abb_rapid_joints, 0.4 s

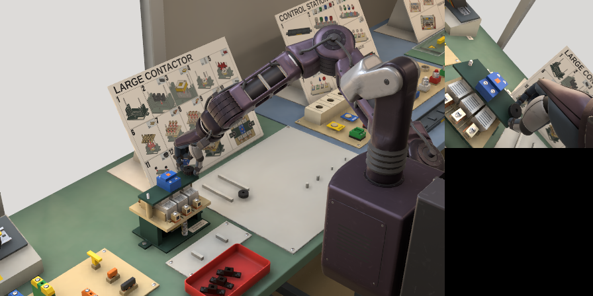R joints 122 21 -124 104 76 -52 81, 539 -12 130, 0 -1 -100, 99 15 0, 14, tips 11 21 104, 14 57 106, 6 37 55, -8 33 50, -18 34 45. Torso joints 607. Base. Camera -394 896 979, 58 -63 -52, -74 -67 -1
MoveAbsJ [122.1,21.1,-123.7,104.0,75.7,-52.4,81.1], vmax, fine, tool0;
g_MoveTo 14.0;
Set_thumb [11.2,20.5,103.9];
Set_index [13.5,57.4,105.6];
Set_middle [5.6,36.8,55.3];
Set_ring [-8.4,33.5,50.3];
Set_little [-18.2,33.6,45.2];
Set_torso [606.6];
Set_base [0.0,0.0,0.0];

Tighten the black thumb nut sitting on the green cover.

MoveAbsJ [109.2,31.7,-109.2,94.3,102.1,-43.6,5.3], vmax, fine, tool0;
g_MoveTo 16.6;
Set_thumb [10.5,18.8,104.2];
Set_index [13.7,58.3,105.5];
Set_middle [5.5,36.8,58.4];
Set_ring [-8.4,33.5,52.3];
Set_little [-18.2,33.6,46.2];
Set_base [0.1,0.1,0.0];
